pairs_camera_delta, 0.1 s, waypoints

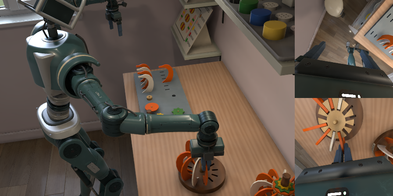R 211 248 1183, 7 81 58, 100 -8 -1, 5. L -184 -396 1915, 7 80 59, 50 48 -72, 110. Base. Camera 1902, -7 -81 -59

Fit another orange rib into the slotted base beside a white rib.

R: position x=+0 y=+4 z=+2 rotation rx=+0.3 ry=-0.3 rz=+0.0 grip=-5 | L: position x=+0 y=+0 z=+0 | base forward=+0 left=+0 turn_left=+0.0
